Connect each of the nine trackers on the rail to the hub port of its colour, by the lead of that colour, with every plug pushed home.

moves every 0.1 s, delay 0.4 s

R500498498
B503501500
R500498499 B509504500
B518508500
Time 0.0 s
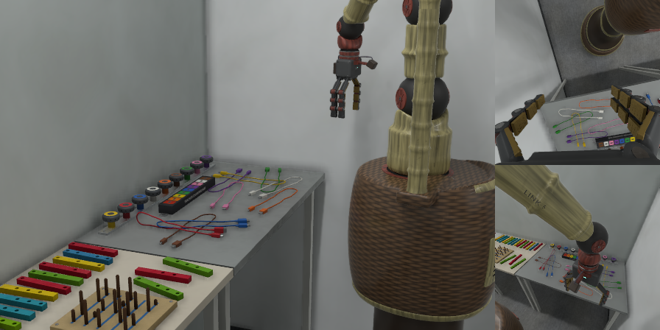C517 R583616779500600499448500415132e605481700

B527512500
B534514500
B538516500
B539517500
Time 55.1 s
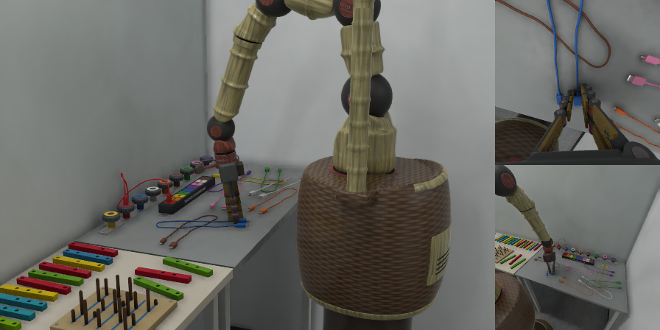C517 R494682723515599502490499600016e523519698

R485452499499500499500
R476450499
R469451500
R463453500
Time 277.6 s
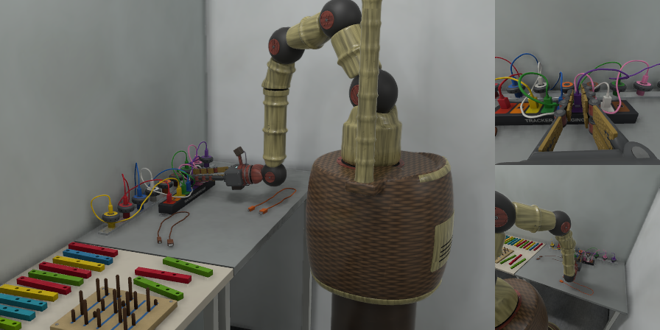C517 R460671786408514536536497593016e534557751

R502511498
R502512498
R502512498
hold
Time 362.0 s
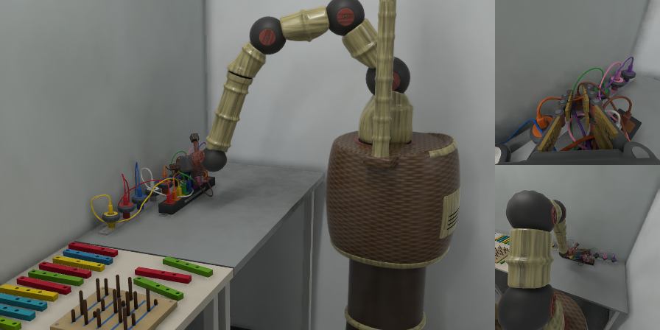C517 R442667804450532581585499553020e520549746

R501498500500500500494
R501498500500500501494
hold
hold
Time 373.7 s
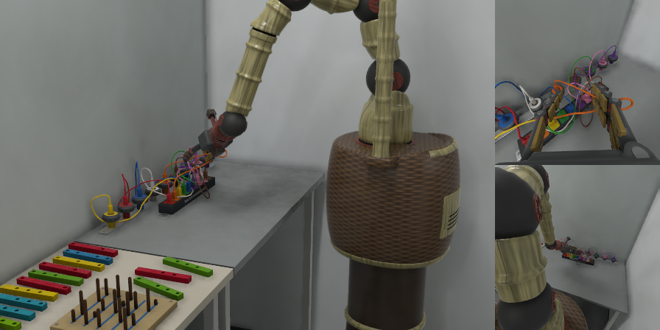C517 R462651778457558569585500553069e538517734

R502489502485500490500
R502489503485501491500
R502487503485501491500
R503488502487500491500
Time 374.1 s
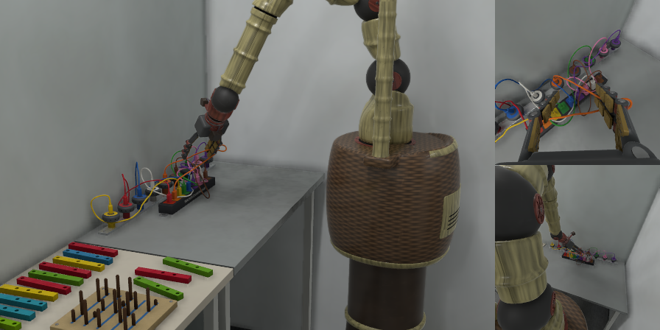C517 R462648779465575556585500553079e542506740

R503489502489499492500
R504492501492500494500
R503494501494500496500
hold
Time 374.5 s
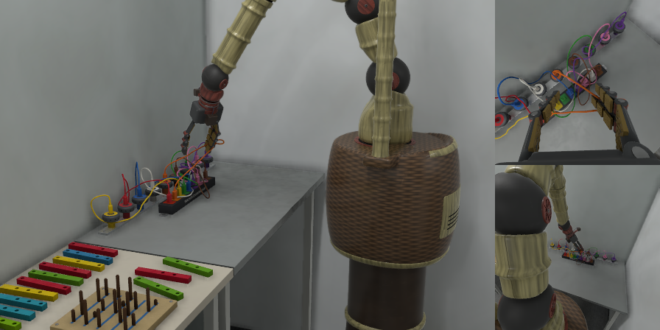C517 R462643779477590536585501553078e542497747

R503498500
hold
hold
hold
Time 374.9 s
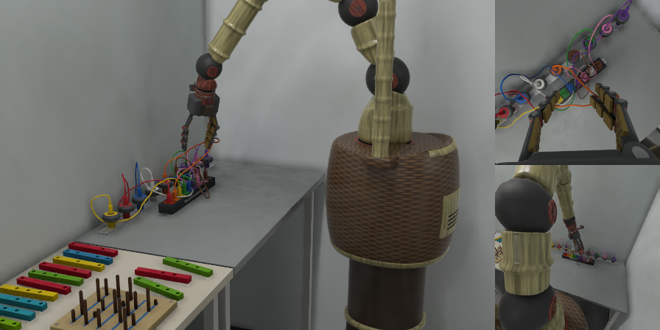C517 R462641780483595526585501553078e541494751

R497496499
R492493496
R487489493
R484486492
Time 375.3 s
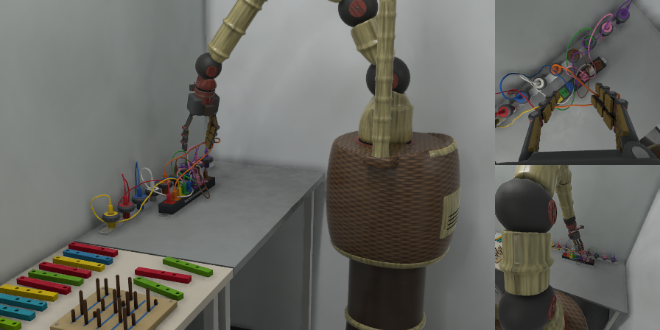C517 R462641779484595526585500553078e541494751

R483481492
R484478493
R486476494
R490478495
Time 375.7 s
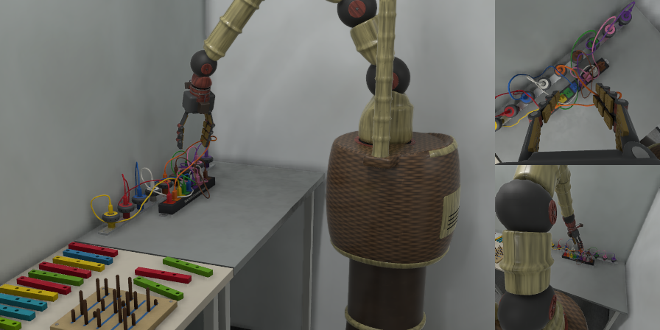C517 R458639778484595526585500553079e540494750

R494484497
R498491499
hold
hold
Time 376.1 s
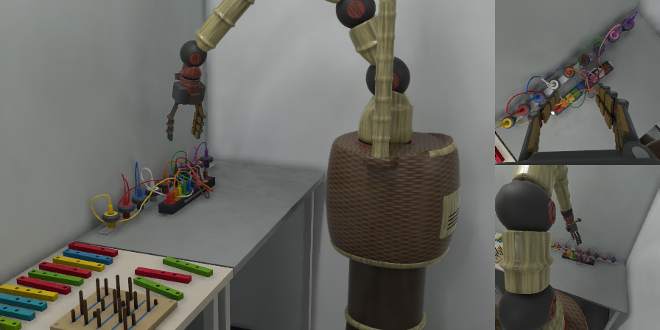C517 R451630774484595526585500553080e540493748

hold
R502497501
R502495500
R502493500
R502492500
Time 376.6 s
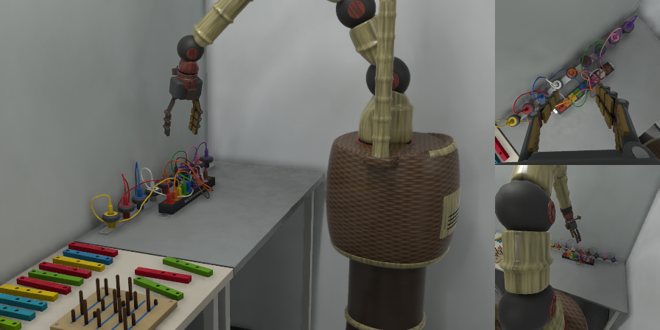C517 R449627774484595526585500553080e541492748

R501492501
R501492501
R501492501
R502492500
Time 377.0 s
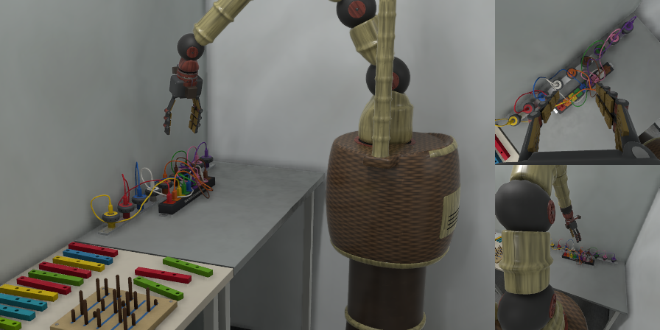C517 R449625774484595526585500553080e542492747

R502492500
R502492500
R501492500
R501493500
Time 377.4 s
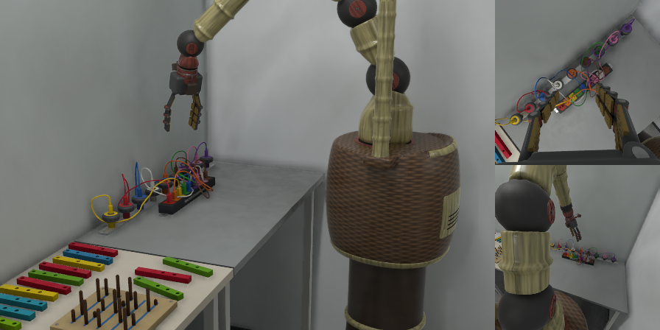C517 R449623774484595526585500553080e543491747

R502493500
R502492501
R502492501
hold
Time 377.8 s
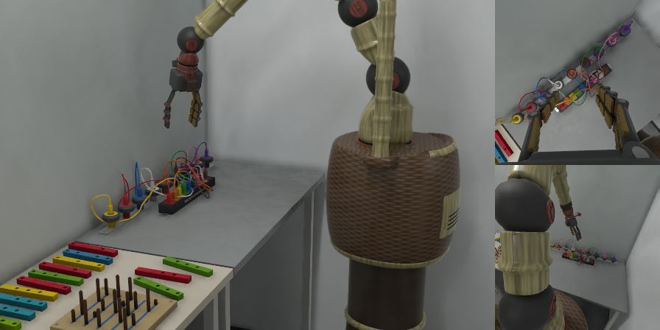C517 R449620774484595526585500553080e544490747

hold
hold
R510500496500500501520
R520503492501500501500
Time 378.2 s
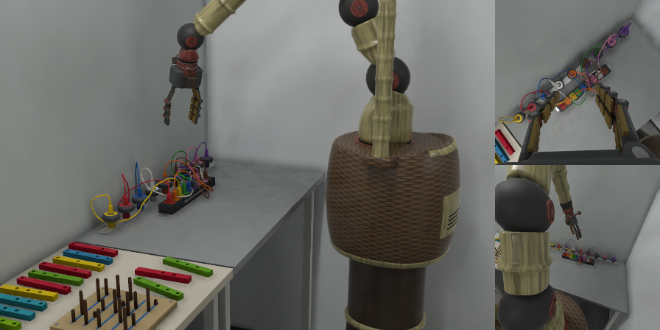C517 R449618774484595526585500553080e545489747

R529507487505500503500
R531510485509500505500
R528513484512500507500
R522513487513499508500
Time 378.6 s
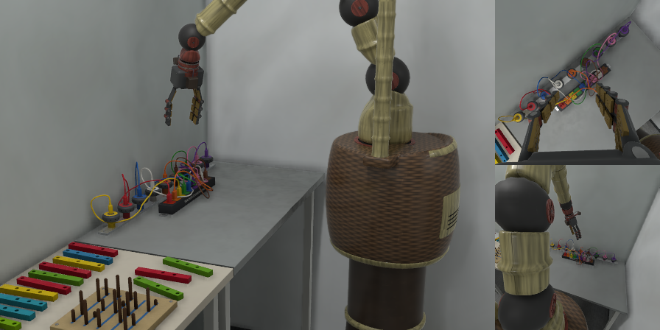C517 R451619773483595526585500553080e546488747

R518514489513496509500
R516514491512493509500
R516513492512491509500
R517513492512491509500
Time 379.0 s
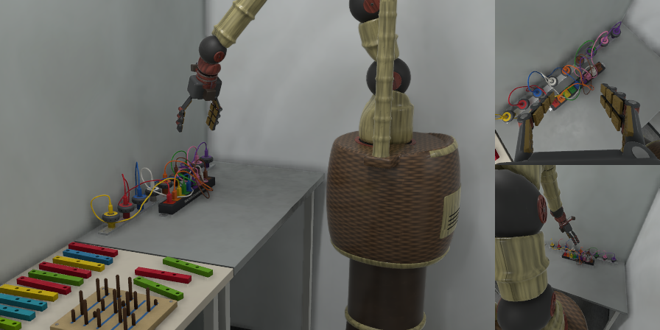C517 R462623768477590537585500553099e552486741

R517514492512490510500
R517516491512489511500
R517519491512488512500
R517522491512487513500
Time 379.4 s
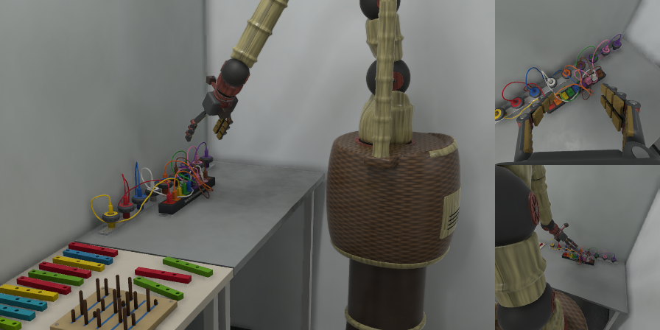C517 R469630763460577550578500562100e556489735

R516529492510488513500
R513534494507489510500
R509532497504494506500
R504523499
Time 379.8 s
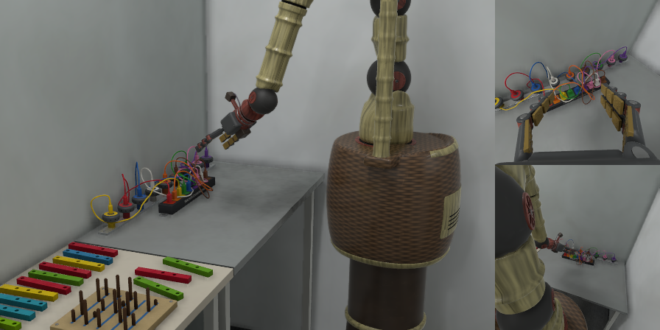C517 R476638759441560554567500574100e557498731

R502511499
R502503500
hold
R502499501
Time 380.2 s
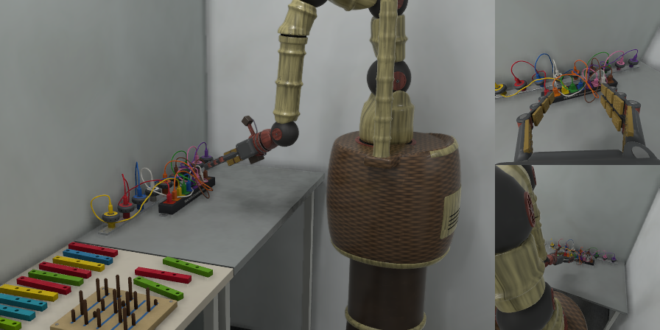C517 R481651757428547551558500582100e549515727

hold
hold
R496501494501499501460
R490504488502497503460
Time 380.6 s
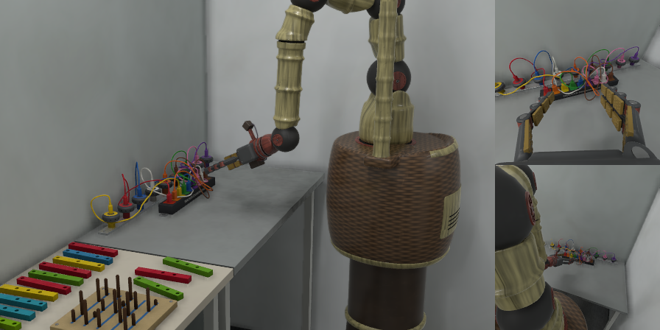C517 R481654757428547551558500582100e547518726

R479510489505493507460
R469516492507490511500
R465522489508487515460
R465525485508486517460
R467525491506488514460
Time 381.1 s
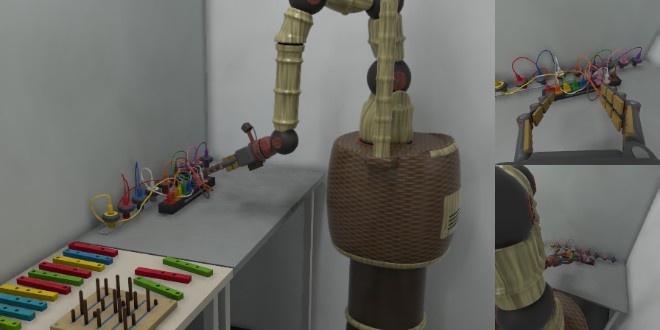C517 R479655755426545550556500583100e546521724

R469522502504492509460
R477514511501496504461
R487507514
R495501510
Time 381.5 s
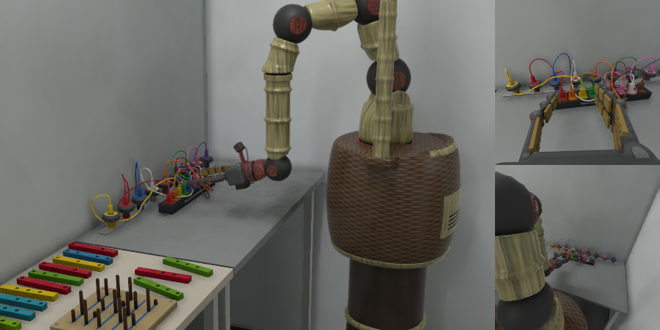C517 R466662750414528543544500590075e535543724

R499500505500500500500
hold
hold
hold
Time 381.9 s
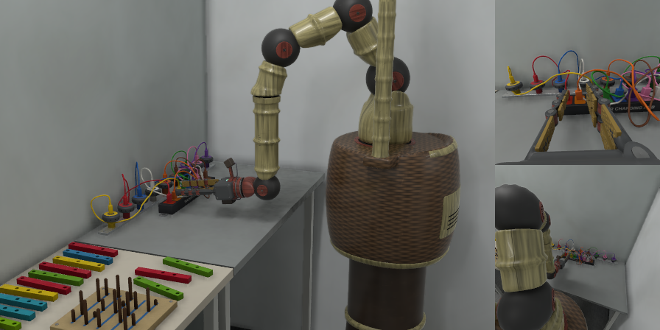C517 R454671752408516535536500593035e529556729

hold
R498498502
R495499503
R492499504
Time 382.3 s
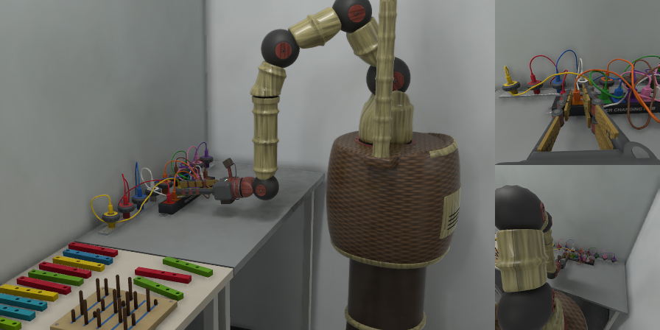C517 R453672753408516535536500593023e528557730

R492499504
R494499503
R497499502
hold
